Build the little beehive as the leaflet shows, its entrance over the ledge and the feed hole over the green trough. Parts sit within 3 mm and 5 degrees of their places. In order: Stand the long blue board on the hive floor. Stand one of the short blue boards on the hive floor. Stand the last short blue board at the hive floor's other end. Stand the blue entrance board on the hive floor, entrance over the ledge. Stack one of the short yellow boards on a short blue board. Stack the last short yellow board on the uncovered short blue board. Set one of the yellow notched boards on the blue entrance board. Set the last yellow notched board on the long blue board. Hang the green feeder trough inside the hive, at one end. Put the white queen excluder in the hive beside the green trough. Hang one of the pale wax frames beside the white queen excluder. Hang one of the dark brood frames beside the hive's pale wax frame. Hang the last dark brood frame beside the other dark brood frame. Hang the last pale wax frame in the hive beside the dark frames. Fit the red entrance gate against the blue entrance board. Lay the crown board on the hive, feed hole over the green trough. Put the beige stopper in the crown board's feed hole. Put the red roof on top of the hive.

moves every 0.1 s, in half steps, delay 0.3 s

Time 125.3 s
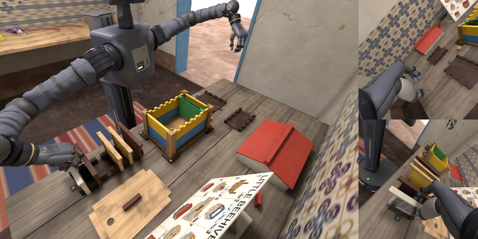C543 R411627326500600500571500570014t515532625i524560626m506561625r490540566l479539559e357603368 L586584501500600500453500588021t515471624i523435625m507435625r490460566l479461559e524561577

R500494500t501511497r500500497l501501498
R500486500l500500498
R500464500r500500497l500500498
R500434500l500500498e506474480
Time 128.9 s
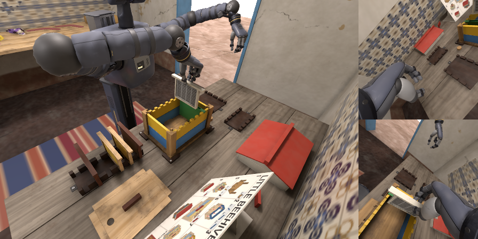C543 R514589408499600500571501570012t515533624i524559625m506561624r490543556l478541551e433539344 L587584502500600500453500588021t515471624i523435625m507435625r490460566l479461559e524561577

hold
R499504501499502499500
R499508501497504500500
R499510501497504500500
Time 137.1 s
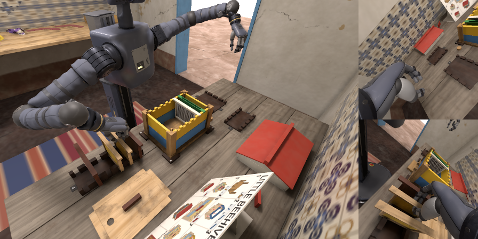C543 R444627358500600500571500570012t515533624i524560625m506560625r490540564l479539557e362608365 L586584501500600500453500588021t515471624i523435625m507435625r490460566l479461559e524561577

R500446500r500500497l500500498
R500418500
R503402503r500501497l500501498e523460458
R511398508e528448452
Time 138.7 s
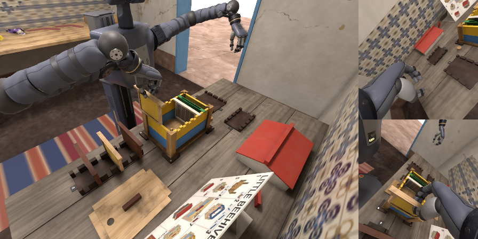C543 R480587383499600500571501570012t515533624i524560625m506560625r490542556l478542551e397559339 L586584501500600500453500588021t515471624i523435625m507435625r490460566l479461559e524561577

R581502555
R571502548
R547508530
R523514511e525502500
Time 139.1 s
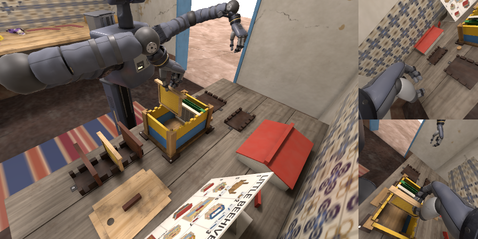C543 R499587396499600500571501570012t515533624i524560625m506560625r490542556l478542551e417544340 L586584501500600500453500588021t515471624i523435625m507435625r490460566l479461559e524561577

R506510500
R499504499
hold
R500500500
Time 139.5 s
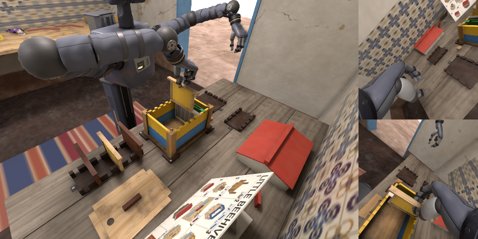C543 R508589402499600500571501570012t515533624i524560625m506560625r490542556l478542551e425542342 L587584502500600500453500588021t515471624i523435625m507435625r490460566l479461559e524561577

Rt500511496r500501500
R501506499
R500512500501498501500
R501520501
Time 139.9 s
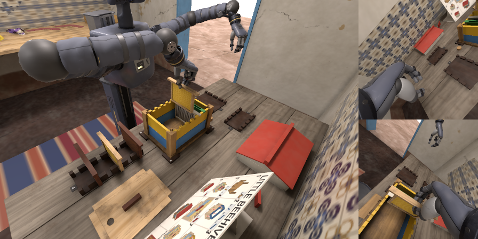C543 R508589402500600500571500570012t515533624i524560625m506560625r490542556l478542551e425542341 L587584501500600500453500588021t515471624i523435625m507435625r490460566l479461559e524561577

R501528501
R500548500
R499568499e503502500
R497578500
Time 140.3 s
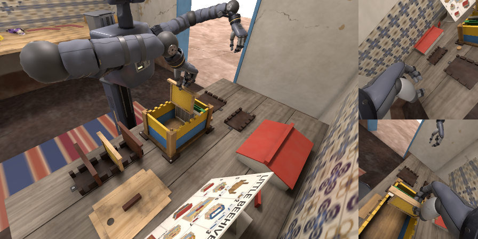C543 R508592402499600501571500571011t515533623i524560625m506560625r490543556l478542551e426543341 L586584501500600500453500588021t515471624i523435625m507435625r490460566l479461559e524561577

R500576500e516502501
R500568500e518496504
R500556500
R499540501
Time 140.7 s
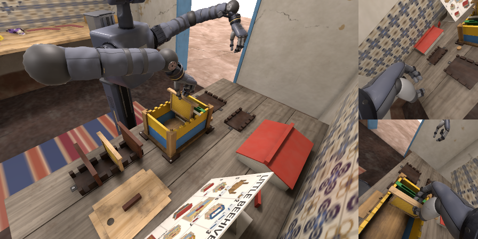C543 R508608402499600501571500571011t515533623i524560625m506560625r490543556l478542551e428544341 L586584501500600500453500588021t515471624i523435625m507435625r490460566l479461559e524561577

R500524500
R500514500
R500510500
hold
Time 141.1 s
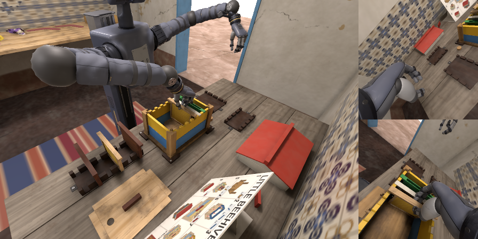C543 R508619402499600501571500571011t515533623i524560625m506560625r490543556l478542551e431545341 L587584501500600500453500588021t515471624i523435625m507435625r490460566l479461559e524561577

hold
hold
R500502500499500501500t501508498i499496499m500497499
Rt500503500i500499500m500499500
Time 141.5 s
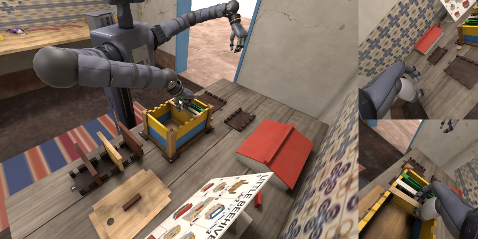C543 R508620402500600501571500571011t515533624i524559625m506559624r490543556l478542551e431545341 L586584501500600500453501588021t515471624i523435625m507435625r490460566l479461559e524561577

R499502499t500499500i500501500m500501500
Rt500498500i500502500m500503500
Rt500498499i500503500m500503500
hold
Rt500500499m500503501
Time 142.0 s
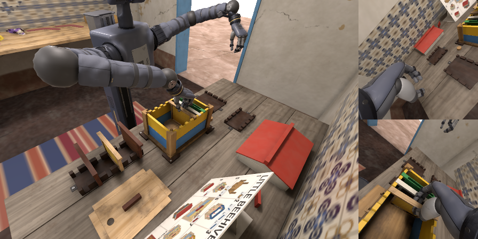C543 R508620402499600500571500571014t515531624i524560625m506560624r490543556l478542551e431545341 L586584501500600500453500588021t515471624i523435625m507435625r490460566l479461559e524561577

Rt500501500
Rm500503501
Rm500504501
R499500499
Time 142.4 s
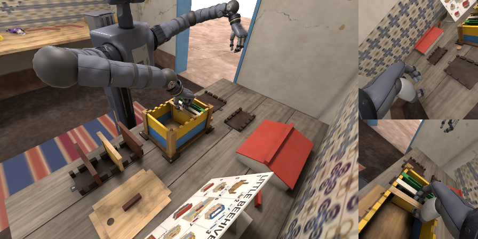C543 R508620402499600500571500571017t515530623i524563625m506561624r490543556l478542551e431545341 L586584501500600500453500588021t515471624i523435625m507435625r490460566l479461559e524561577

hold
R499500499m500503501
hold
R500498500
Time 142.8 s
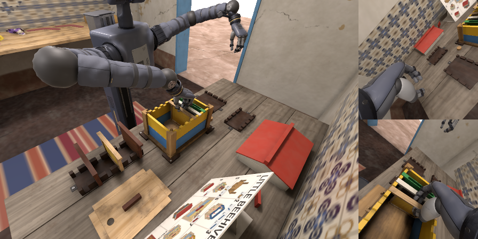C543 R508620401499600500571501571017t515531623i524563625m506563624r490543556l478542551e431545341 L586584501500600500453500588021t515471624i523435625m507435625r490460566l479461559e524561577

R500482500
R499464499t500497500i500504500m500506501r500500501l500500501
R487464490t500496501m500504500r500498503l501498503
R470474479t500496501i500504500m500502500r500499503l500499503
R446486461r500498506l501497504
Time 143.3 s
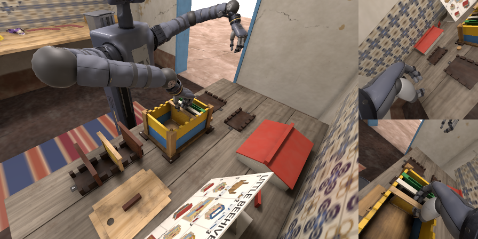C543 R508617401499600500571501571019t515530623i524563625m506565625r490543556l478542551e429544341 L587584501500600500453500588021t515471624i523435625m507435625r490460566l479461559e524561577

R426496444l501498503
R416500434r500500504l501498503
R414500434t501499500r500500502l500500502
R414502437r500500502
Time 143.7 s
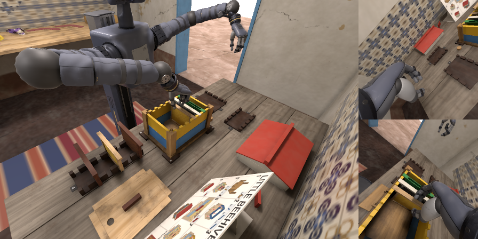C543 R499613395499600500571501571027t514526624i524568625m506568625r490541562l479539556e412550338 L587584502500600500453500588021t515471624i523435625m507435625r490460566l479461559e524561577

R415502435l500501501
R414500434r500500501l500501501
R414500434499500501500r500500501e427616543
R415500432l500500501e438600548
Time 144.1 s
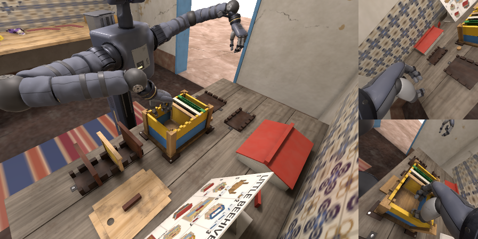C543 R480613380500600500571500571028t515525624i524568625m506568625r490541565l479538558e387573340 L586584501500600500453501588021t515471624i523435625m507435625r490460566l479461559e524561577

R414500431e448580550
R414500434
R414500434
R415500432
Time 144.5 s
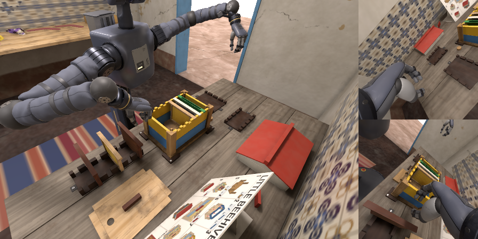C543 R461613366501600500571499571028t515525624i524568625m506568625r490541566l478539559e372596351 L586584501500600500453501588021t515471624i523435625m507435625r490460566l479461559e524561577

R414500431e475520531
R414500431e468496527
R414500434e465482524
R421506438499500501500e472484520
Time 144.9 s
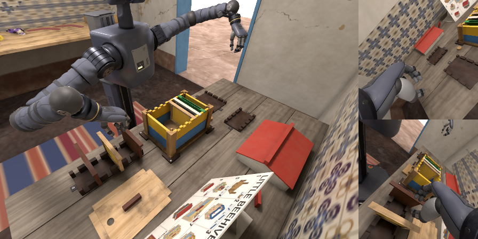C543 R442613351500600500571499571028t515525624i524568625m506568625r490541566l478539560e366606360 L586584501500600500453500588021t515471624i523435625m507435625r490460566l479461559e524561577

R431514445e484498516
R455528463e489504514
R479538482
R493526493
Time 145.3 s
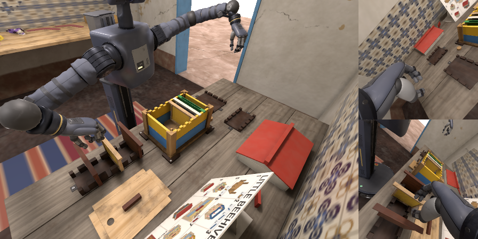C543 R424614338501600500571499571028t515525624i524568625m506568625r490541566l478539560e361604365 L586584501500600500453501588021t515471624i523435625m507435625r490460566l479461559e524561577

hold
R499500499
hold
hold
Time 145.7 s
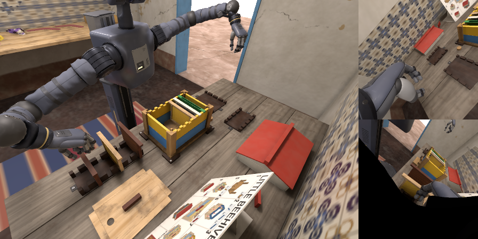C543 R420620334500600500571500571028t515525624i524568625m506568625r490541566l478539560e359605367 L586584501500600500453500588021t515471624i523435625m507435625r490460566l479461559e524561577

R500506500
R500512500
R500524500
R500534500
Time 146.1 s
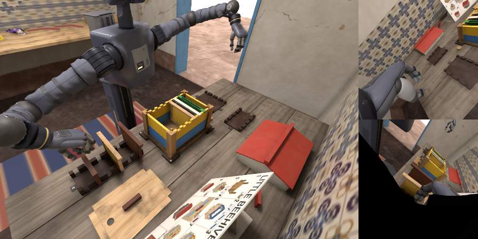C543 R419620334500600500571500571028t515525624i524568625m506568625r490541566l478539560e359605367 L586584501500600500453500588021t515471624i523435625m507435625r490460566l479461559e524561577

R500530500
R500518500
hold
hold
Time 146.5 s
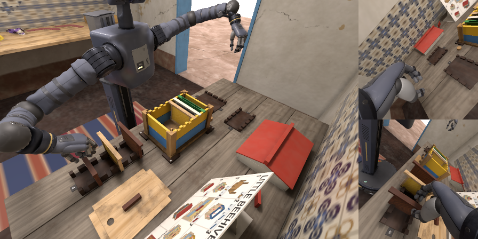C543 R419626334500600500571500571028t515525624i524568625m506568625r490541566l478539560e359607369 L586584501500600500453500588021t515471624i523435625m507435625r490460566l479461559e524561577

R500500500t500504500i500496500m500496500
Rt500505500m500495500
Rt500505500i500495500m500495500
Rt500504500i500495500m500495500
Rt500504500i500495500m500495500
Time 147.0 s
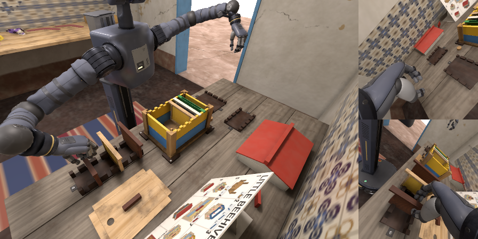C543 R420627334500600500571500571024t515527624i524566625m506566625r490541566l478539560e359608369 L586584501500600500453500588021t515471624i523435625m507435625r490460566l479461559e524561577

Rt500502500i500499500m500499500
Rt500505498i500498499m500499499r500500499
Rt500510497i499496499m500497498r500500497l501500498
R500498500t501512496i499494498m500494497
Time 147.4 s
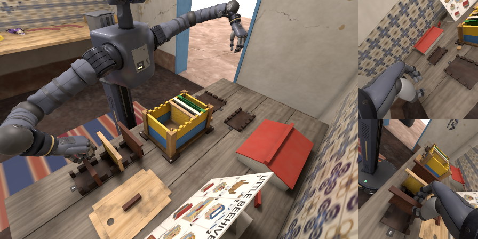C543 R420627334500600500571500571014t515531625i524560626m506560625r490541566l478539560e359608369 L586584501500600500453500588021t515471624i523435625m507435625r490460566l479461559e524561577

R500490500r500500497l501501497
R501476501i499494498m499494498r500500497
R503448503l501500498
R507422504r500500497l500500498
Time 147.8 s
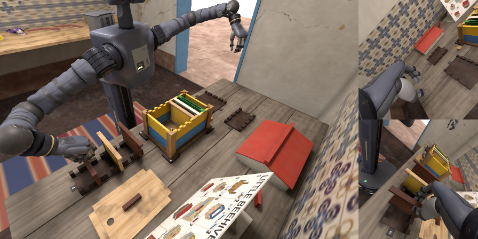C543 R419627334500600500571500571012t515534624i524560625m507560625r490540563l479539558e359607369 L586584501500600500453500588021t515471624i523435625m507435625r490460566l479461559e524561577

R521412516l500500498e513468467
R537412528r500500497l500500498e514462466
R550418538
R557424542i499494498r499501498l500501498
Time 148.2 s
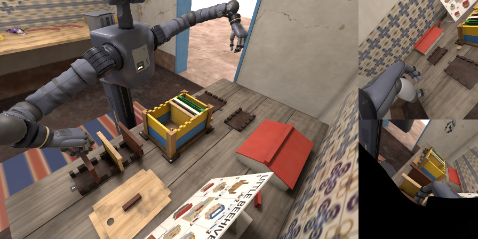C543 R421614335500600500571500571011t515534624i524560625m506560625r490540560l479540555e361603364 L586584501500600500453500588021t515471624i523435625m507435625r490460566l479461559e524561577

R561428544
R564434547
R571452554r500501499l500501499
R577472559501502499500
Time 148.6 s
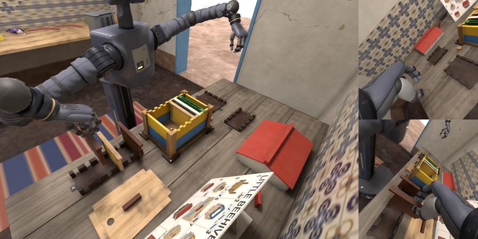C543 R432596343499600499571501571011t515534624i524560625m506560625r490541557l479540552e367595355 L586584501500600500453500588021t515471624i523435625m507435625r490460566l479461559e524561577

R581488561
R582496562r500501499
R582500562
R582502562
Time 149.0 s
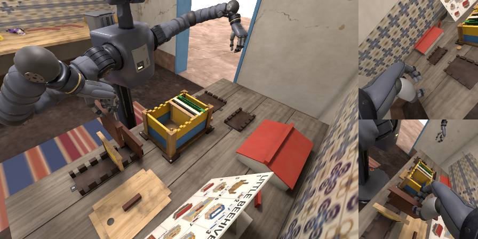C543 R448587355499600500571501570011t515533624i524560625m506560625r490542556l478541551e374585347 L586584501500600500453500588021t515471624i523435625m507435625r490460566l479461559e524561577

R584502561
R585502562
R585500562
R582500562
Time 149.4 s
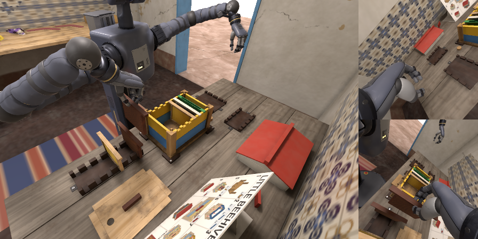C543 R466587369499600500571501570011t515533624i524560625m506560625r490543556l478541551e385573341 L586584501500600500453500588021t515471624i523435625m507435625r490460566l479461559e524561577

R582502562
R582502559e586442496
R577500554e586452501
R567502546
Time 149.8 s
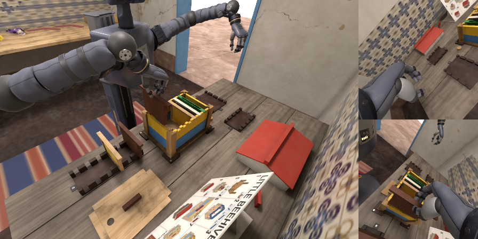C543 R485587383499600500571501570011t515533624i524560625m506560625r490543556l478541551e401557338 L586584501500600500453500588021t515471624i523435625m507435625r490460566l479461559e524561577

R544508530
R521512513
R504510501
R499504499
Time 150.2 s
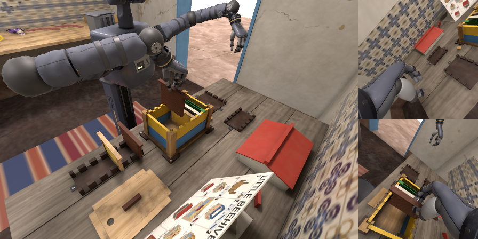C543 R500587395499600500571501570011t515533624i524560625m506560625r490543556l478541551e417548339 L587584501500600500453500588021t515471624i523435625m507435625r490460566l479461559e524561577

hold
hold
R500504500501498499500
R500512500501496499500e497500500
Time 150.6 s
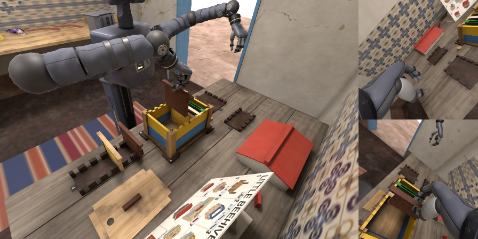C543 R502589396500600500571500570011t515533624i524560625m506560625r490543556l478541551e417549339 L586584501500600500453500588021t515471624i523435625m507435625r490460566l479461559e524561577

R500520500501496499500e496494501
R500528500e496494501
R500548500e499504499
R500568500e503510497
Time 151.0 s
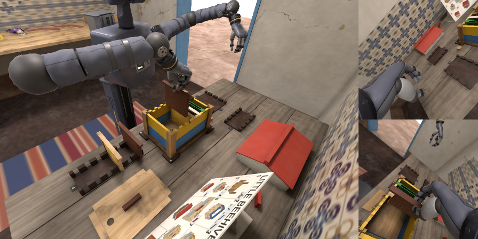C543 R502591396500600501570499571011t515533624i524560625m506560625r490543556l478541551e417548339 L586584501500600500453500588021t515471624i523435625m507435625r490460566l479461559e524561577

R499578499e504506499
R499578499e507504499
R499568501e510504499
R499554501t500510497e513498501
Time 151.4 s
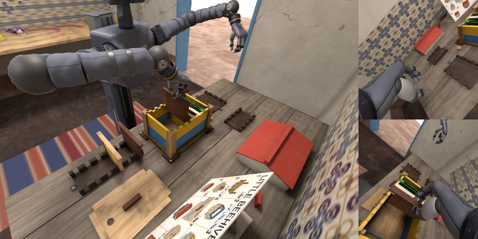C543 R502603396500600501570499572011t515533624i524560625m506560625r490543556l478541551e417549338 L586584501500600500453500588021t515471624i523435625m507435625r490460566l479461559e524561577

R500538500
R500524500
R500514500
R500508500
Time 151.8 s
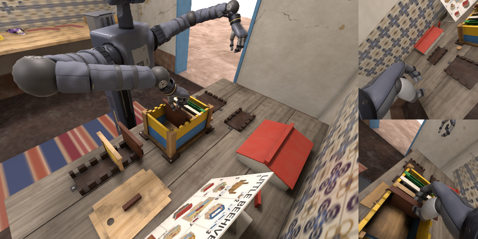C543 R502617396500600501570499572012t515533624i524560625m506560625r490543556l478541551e420550338 L587584501500600500453500588021t515471624i523435625m507435625r490460566l479461559e524561577

R500504500
hold
hold
Rt500508498i499495499m500496499
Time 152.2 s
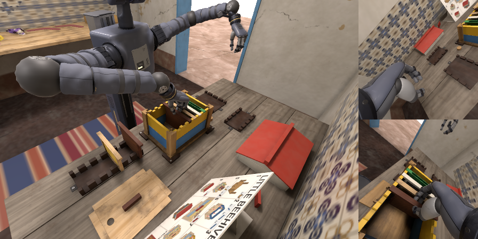C543 R502620396501600501570499572011t515533624i524560625m506560625r490543556l478541551e420550338 L586584501500600500453500588021t515471624i523435625m507435625r490460566l479461559e524561577

R499502499t500503500i500498500m500499500
Rt500499500i500501500m500501500
Rt500499500i500503500m500503500
Rt500498500i500503500m500504500
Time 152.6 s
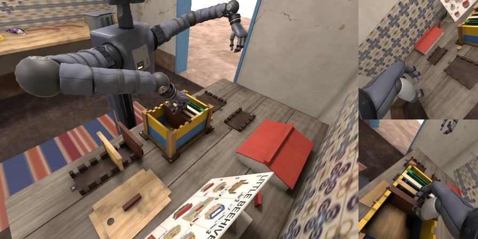C543 R502620396501600501570498572012t515533624i523560625m506559625r490543556l478541551e420550338 L586584501500600500453500588021t515471624i523435625m507435625r490460566l479461559e524561577

Rm500503500
hold
Rm500503501
hold
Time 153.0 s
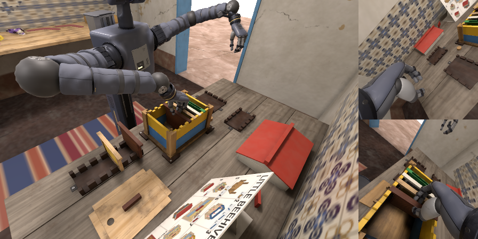C543 R502620396501600501570498572016t515531624i524563625m506561624r490543556l478541551e420550338 L586584501500600500453500588021t515471624i523435625m507435625r490460566l479461559e524561577

Rt500500499
Rm500503501
R499502499
R499500499m500504501
R499500499
Rm500503501
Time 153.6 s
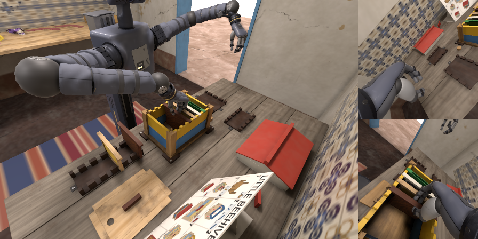C543 R502620396501600501570499572017t515530624i524563625m506562624r490543556l478541551e420550338 L586584501500600500453500588021t515471624i523435625m507435625r490460566l479461559e524561577

hold
R500498500
R500482500i500500499
R499468499t500496500i500504499m500506501r500499501l500499501
R490466493t500496501i500504500m500503500r500497503l500499504
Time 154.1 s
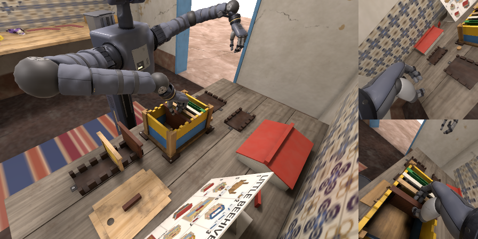C543 R501620395501600501570499572019t515530623i524564626m506564625r490543556l478541551e420550338 L586584501500600500453500588021t515471624i523435625m507435625r490460566l479461559e524561577

R475472486r500499506l500499503
R452484472t500498501r500499504l501499506
R431494459i500501500m501500500
R418500452499502501500r500500502l501499504
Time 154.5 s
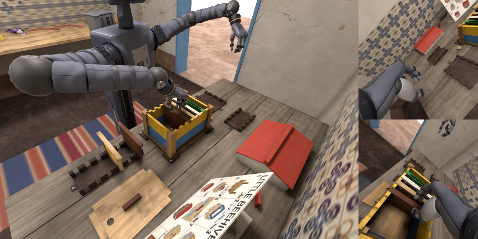C543 R499614394501600501570499572026t515526624i524567625m506569625r490540559l478540554e414551338 L587584502500600500453500588021t515471624i523435625m507435625r490460566l479461559e524561577

R412500449r500500502
R412500449r500500502
R414502448r500500502
R414500448r500500502e427614545
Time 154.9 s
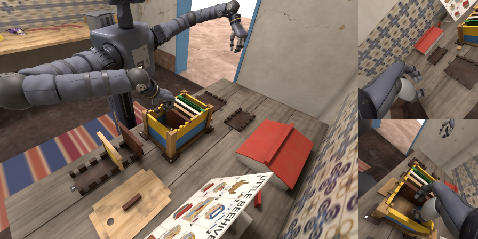C543 R482613384501600501571499571028t515525625i524568625m507569625r490540563l479539559e391567339 L586584501500600500453500588021t515471624i523435625m507435625r490460566l479461559e524561577

R414502448497502503500r500500502e439598552
R419510454
R432518461
R458530475500500503500
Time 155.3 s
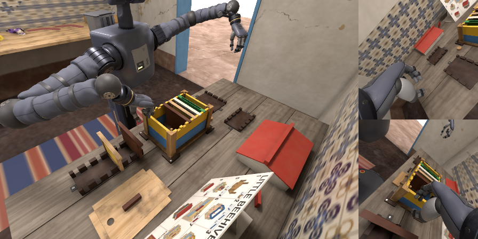C543 R463613372501600500571499570028t515525625i524568625m507569625r490540565l479539559e374593349 L586584501500600500453500588021t515471624i523435625m507435625r490460566l479461559e524561577

R482536487
R494524494
hold
hold
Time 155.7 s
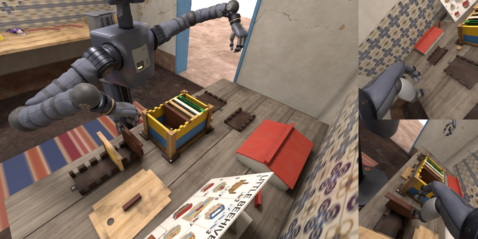C543 R453619367501600500571499570028t515525625i524568625m507569625r490540566l479539559e368604358 L586584501500600500453500588021t515471624i523435625m507435625r490460566l479461559e524561577

hold
R500504500
R500512500
R500526500
R500534500
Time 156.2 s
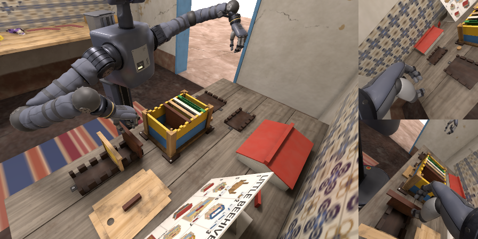C543 R452620366500600500571500570028t515525625i524568625m507569625r490540566l479539559e367605358 L586584501500600500453500588021t515471624i523435625m507435625r490460566l479461559e524561577

R500528500
R500516500
R500508500
hold
